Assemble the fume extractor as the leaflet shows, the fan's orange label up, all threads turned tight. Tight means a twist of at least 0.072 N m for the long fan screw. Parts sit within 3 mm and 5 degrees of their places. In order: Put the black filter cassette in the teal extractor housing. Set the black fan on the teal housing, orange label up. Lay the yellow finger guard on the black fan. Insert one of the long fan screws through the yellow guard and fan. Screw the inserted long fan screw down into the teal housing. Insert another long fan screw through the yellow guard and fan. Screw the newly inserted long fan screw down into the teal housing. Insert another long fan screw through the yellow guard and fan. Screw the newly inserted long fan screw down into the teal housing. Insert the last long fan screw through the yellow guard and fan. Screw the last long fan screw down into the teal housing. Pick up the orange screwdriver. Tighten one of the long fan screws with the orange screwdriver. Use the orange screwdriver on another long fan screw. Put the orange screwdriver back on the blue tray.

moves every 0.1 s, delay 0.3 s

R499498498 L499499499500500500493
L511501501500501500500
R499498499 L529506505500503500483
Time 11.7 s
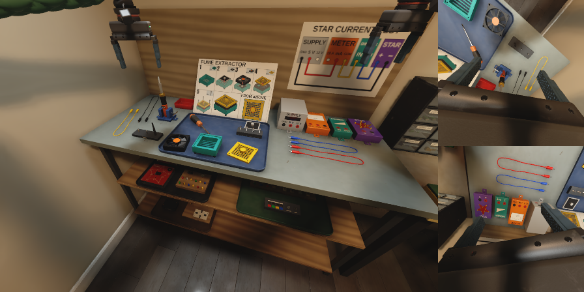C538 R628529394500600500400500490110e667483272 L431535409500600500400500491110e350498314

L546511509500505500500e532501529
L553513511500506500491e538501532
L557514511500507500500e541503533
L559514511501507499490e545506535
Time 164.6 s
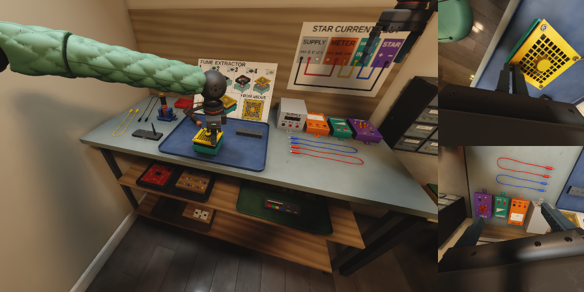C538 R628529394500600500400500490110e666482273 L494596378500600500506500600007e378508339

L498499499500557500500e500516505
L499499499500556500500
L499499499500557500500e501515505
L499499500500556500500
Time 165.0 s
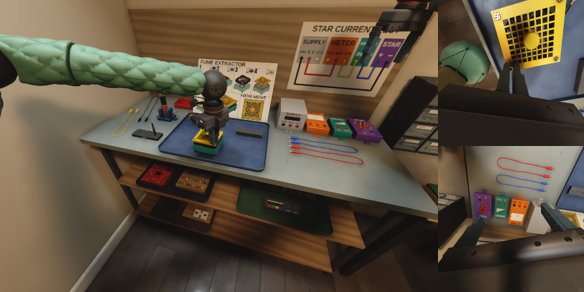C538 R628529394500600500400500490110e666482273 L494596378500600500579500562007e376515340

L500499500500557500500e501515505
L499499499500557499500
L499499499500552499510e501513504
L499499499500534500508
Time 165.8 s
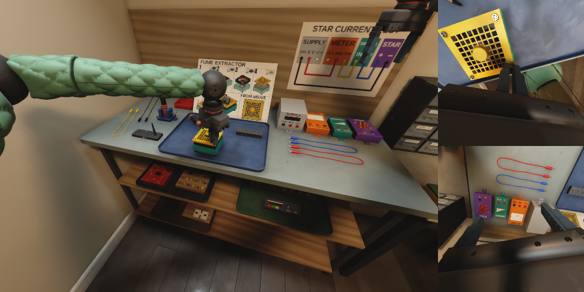C538 R628529394500600500400500490110e666482273 L494596378500600500565500424013e374524342

hold
hold
L499499499500477500500
L499499499500454500500e505494501
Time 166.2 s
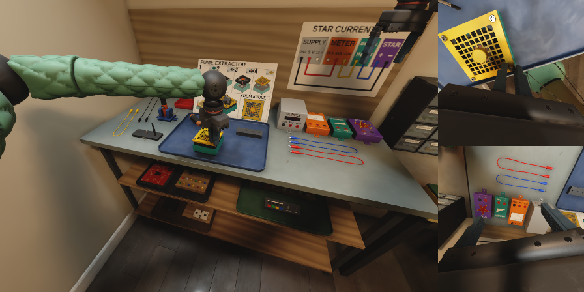C538 R628529394500600500400500490110e666482272 L494596378500600500563500423015e374524342

L499498499500444500500
L499498499500443500500e505490500
L499499498500443500500
L499498499501444500500e507491501
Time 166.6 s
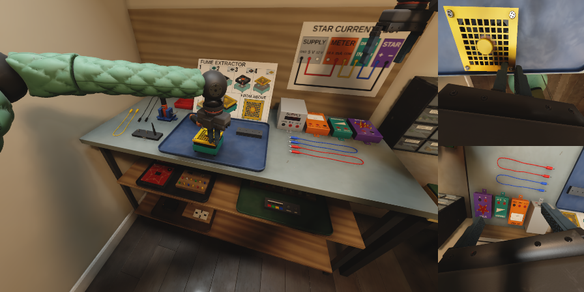C538 R628529394500600500400500490110e666482272 L494596378500600500590500456015e375522341

L499499499501444500500e507490501
L500498499500444500500e506488500
L499498499500444500500
L499499499500444500500e507490500
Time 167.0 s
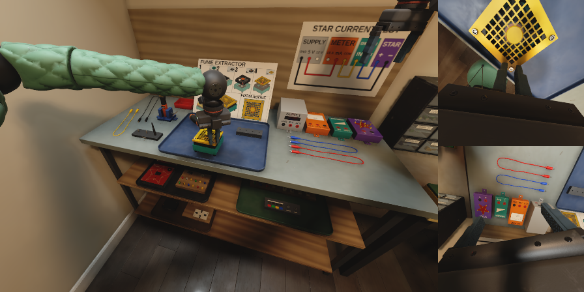C538 R628529394500600500400500490110e666482272 L494596378500600500592500538015e376517340

L499499499500444500500
L499498499500442500500e509487500
L499498499500444500500e510485499
L500498499501444500500
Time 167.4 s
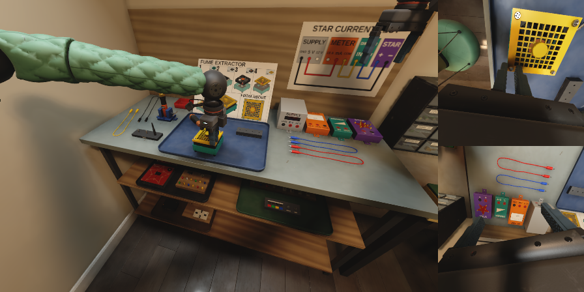C538 R628529394500600500400500490110e666482272 L494596378500600500534500594015e377511339

L500499498501443500500e510488500
L499498499500444499500e511485499
L498498499500443499500
L499499499500443500500e513485499
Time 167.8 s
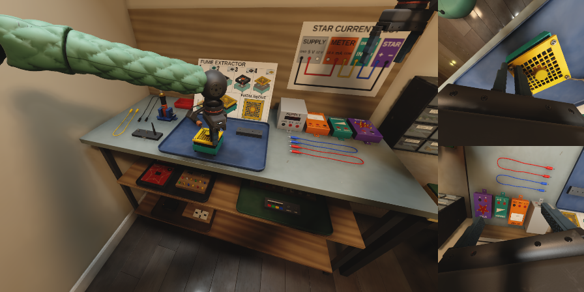C538 R628529394500600500400500490110e666482273 L494595378500600500454500589015e380504338

L500499499500444500500e516483499
L500498499500443500500
L499498499500444500500e516482497
L499499499500444500500
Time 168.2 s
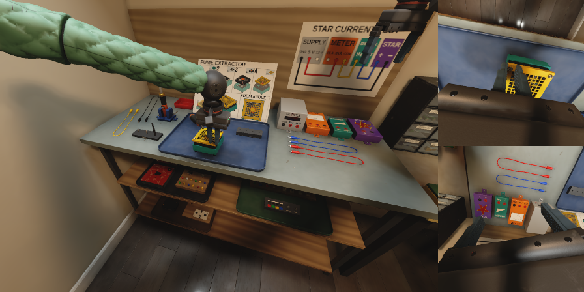C538 R628529394500600500400500490110e666482273 L494596378500600500403500524015e383496336

L499498499501443500500e520479496
L499498499501447500500
L499498499500466500500e514489499
hold
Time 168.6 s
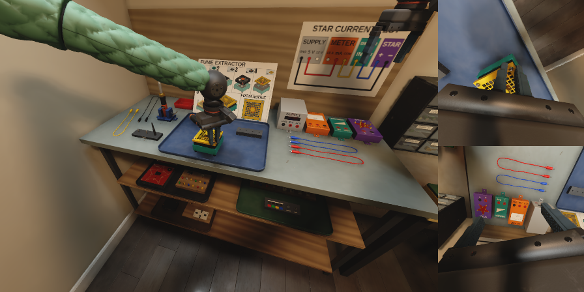C538 R628529394500600500400500490110e666482273 L494596378500600500417499445015e389486333

hold
L499499499500500499485
hold
hold
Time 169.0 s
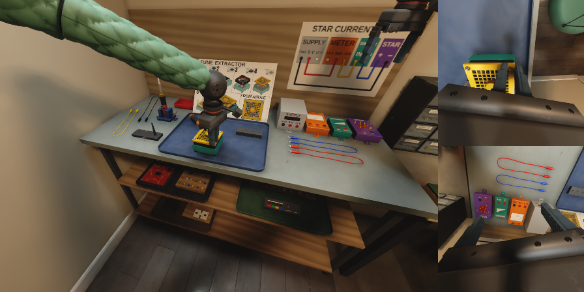C538 R628529394500600500400500490110e666482273 L494596378500600500445499416015e393480331

hold
L500498499500504500500
L500498499501523500500
L499498499500544500500e490523511
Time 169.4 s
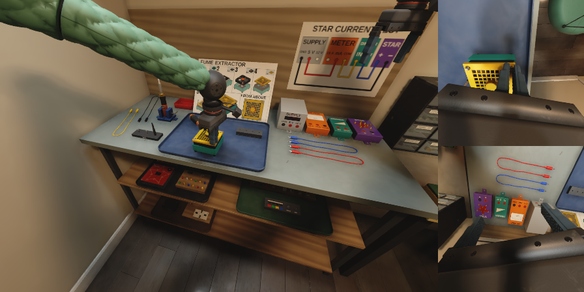C538 R628529394500600500400500490110e666482273 L494596378500600500446500416008e393480330

L498499499500554500500
L499499499500557500500e489528512
L499499499500557500500
L500498499500556500500e492526510
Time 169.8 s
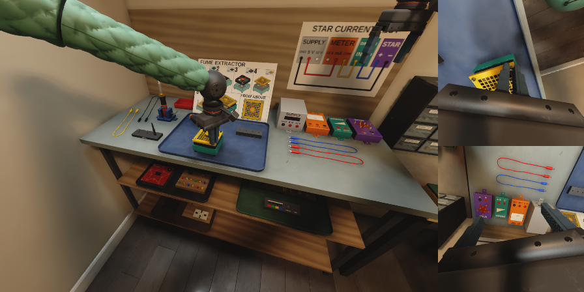C538 R628529394500600500400500490110e666482273 L494596378500600500415500447008e390484332

L499498499500556500500
L499498499500557500500e494524509
L499499499500558500500
L500499499500556500500e497520508
